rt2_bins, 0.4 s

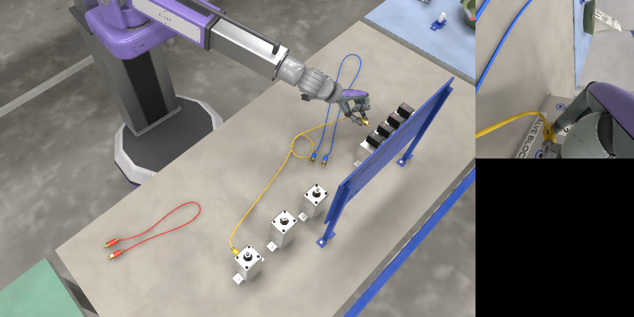R 818 348 71, 73 2 -68, -3 100 -1, 0, tips 16 41 121, 15 66 123, 7 33 70, -8 28 64, -17 31 56. Base. Camera 1171 -386 1053, -43 30 -85, 63 78 -4

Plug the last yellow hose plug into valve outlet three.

0 145 128 117 127 127 126 254 129 129 127 129 126 127 128 128 128 128 128 128 128 128 128 128 128 128
